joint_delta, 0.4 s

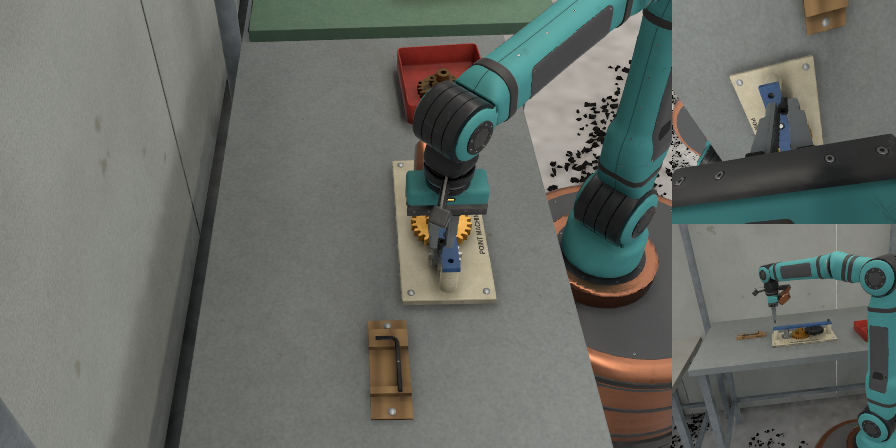R joints -49 -2 100 0 82 132, 440 439 130, 1 0 -100, 99 13 1, 12. Camera 469 1198 971, 11 -67 -73, -99 -13 -4

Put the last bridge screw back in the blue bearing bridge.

R489488516503499511488
